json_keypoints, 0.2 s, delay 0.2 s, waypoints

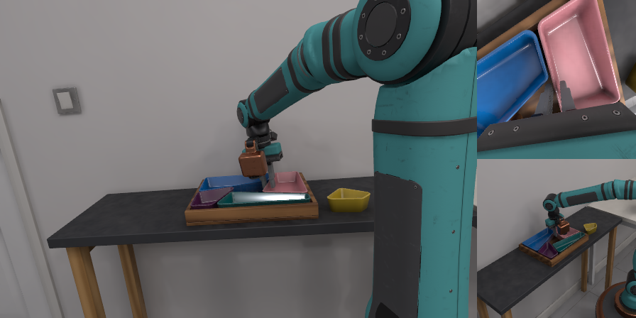R 559 156 48, -5 -13 -99, -31 -94 13, 15. Camera -272 198 348, 97 5 -25, 3 -100 -9
{"arm": {"points": [564.7, 170.7, 166.6, 564.3, 172.1, 45.4, 553.6, 139.0, 50.1]}}

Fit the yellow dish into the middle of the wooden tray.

{"arm": {"points": [549.1, 139.9, 204.5, 551.5, 149.1, 82.0, 535.3, 99.0, 89.4]}}
